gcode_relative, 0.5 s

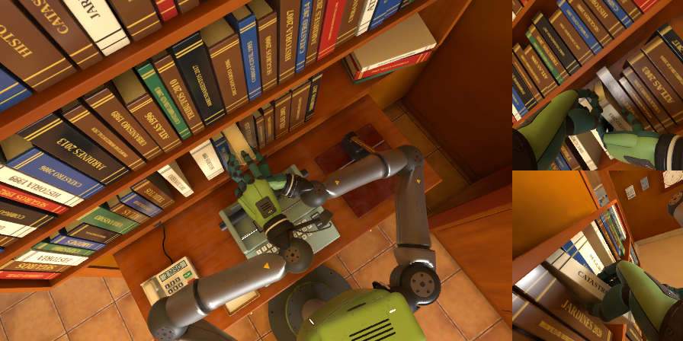R 576 -19 1413, 92 1 39, 1 100 -5, 34, tips 15 21 125, 21 70 126, 4 70 126, -13 68 122, -27 70 109. L 497 0 1454, 74 -2 -67, -67 1 -74, 0, tips 33 -78 95, 29 -109 122, 5 -40 64, -10 -38 59, -22 -37 55. Camera 264 84 2252, 28 -13 -95, -56 -83 -6

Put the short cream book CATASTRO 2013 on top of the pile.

T1 G91 G1 X0.0 Y0.0 Z0.0 A0.0 B0.0 C0.0 S16.1
T1 M100 (thumb) 1.1 21.3 -7.2
T1 M100 (index) 0.0 -11.1 -2.8
T1 M100 (middle) -0.1 -5.4 -1.5
T1 M100 (ring) 0.3 -2.9 -0.6
T2 G91 G1 X-5.5 Y0.1 Z13.4
T2 M100 (index) 0.4 -1.3 -0.2
